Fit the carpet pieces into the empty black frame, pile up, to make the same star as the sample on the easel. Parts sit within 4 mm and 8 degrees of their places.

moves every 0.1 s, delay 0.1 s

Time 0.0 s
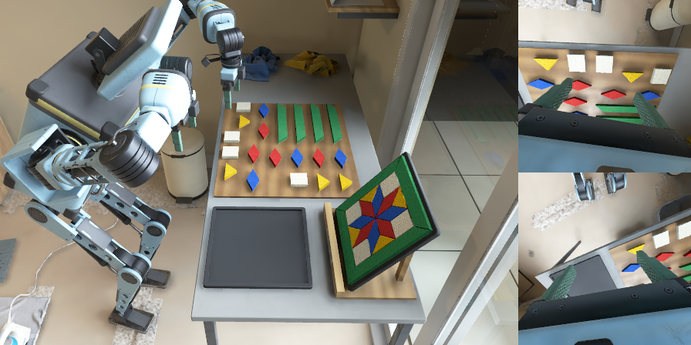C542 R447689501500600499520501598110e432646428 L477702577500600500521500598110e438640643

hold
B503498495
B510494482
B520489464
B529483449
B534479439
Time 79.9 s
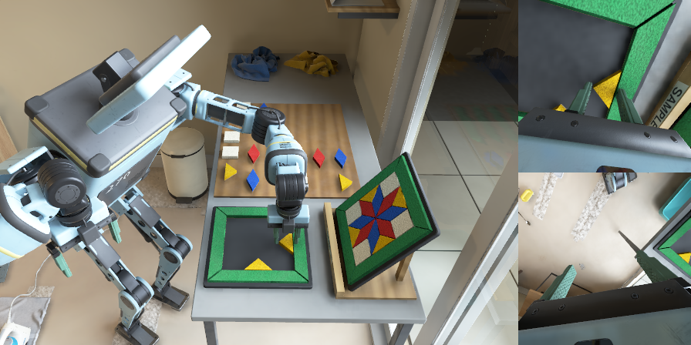C542 R410689396499600500567501574110e350667362 L519742450499600500600501499047e508695526

hold
L501492501500500500507
L501485502
L503484506
L506489512
L511494526
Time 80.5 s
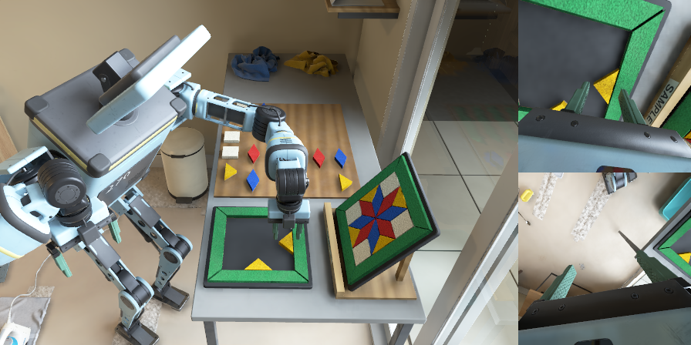C542 R410689396499600500567501574110e350667362 L520738451500600500600500499054e509693527

L514498538
L515500547500500501500
L514501549e505500547
L513500549e503497547
L512500549
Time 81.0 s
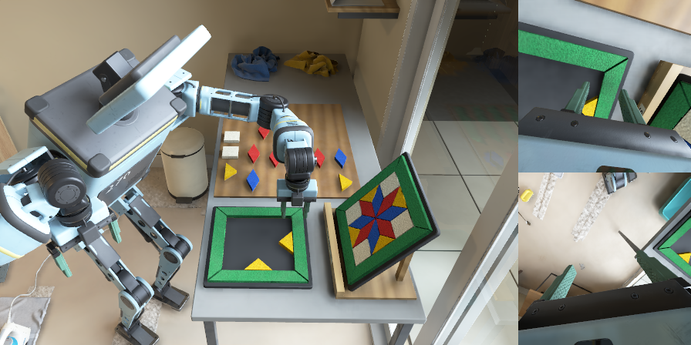C542 R410689396499600500567501574110e350667362 L527736471499600500600501499054e512693546

L514500549500501500500
L516500548
L521500546500500501500
L526500543
L533500537
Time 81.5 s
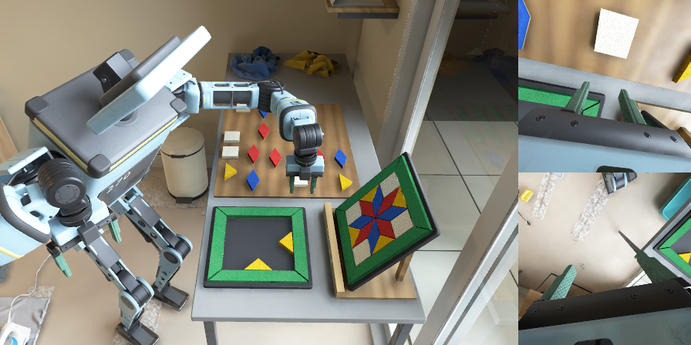C542 R410689396499600500567501574110e350667362 L536736497499600499600501498054e510693569

L539500531e498494509
L545500523
L548499515500500499500
L549502507
L547503501
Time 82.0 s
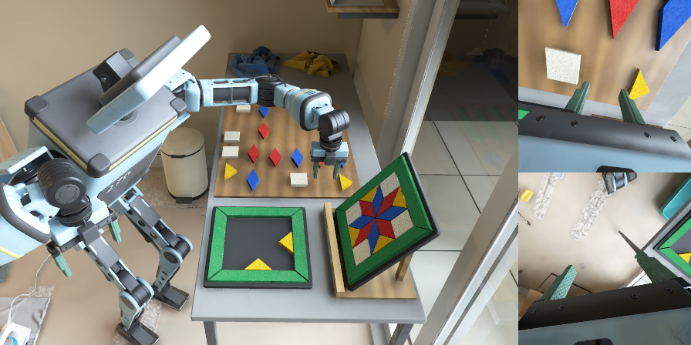C542 R410689396499600500567501574110e350667362 L557736512498600499600502498054e510691572

L535504498
L521505498
L510504499501500498500
hold
hold
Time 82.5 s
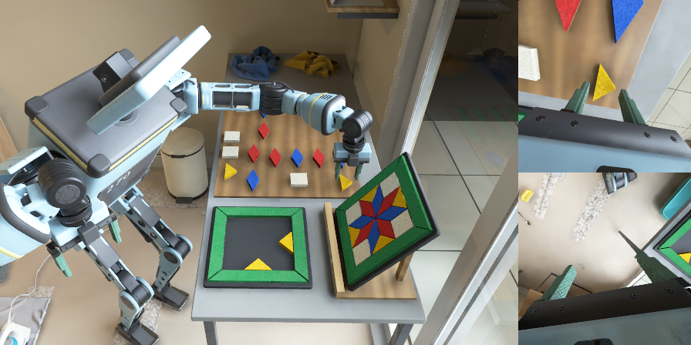C542 R410689396499600500567501574110e350667362 L573739512499600499600501498054e512690559

L500500499500500500500
hold
hold
L501505500
L501510501
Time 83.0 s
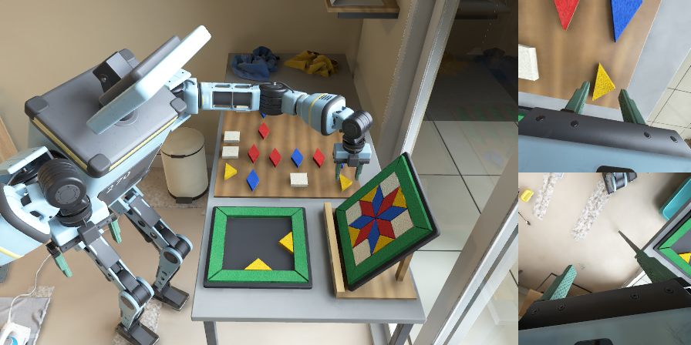C542 R410689396499600500567501574110e350667362 L573739512499600499600501498054e512690559

L500511501
L500508500
L500505500
hold
hold
